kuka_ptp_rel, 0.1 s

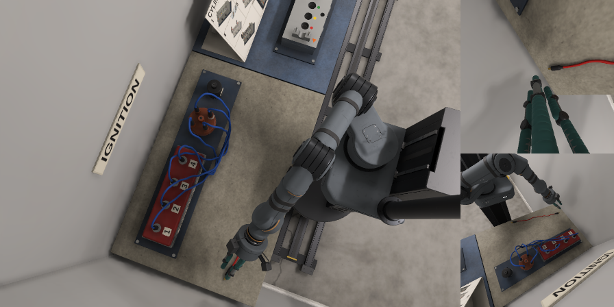R joints 47 -119 59 79 -28 -3 98, 359 514 984, 19 68 -71, 16 -73 -66, 31. Torso joints 846. Base. Camera 385 346 2286, 7 -16 -98, -95 -32 -2

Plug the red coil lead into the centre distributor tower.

PTP_REL {A1 -0.15, A2 0.19, A3 3.26, A4 -1.74, A5 3.37, A6 -2.00, A7 2.68}
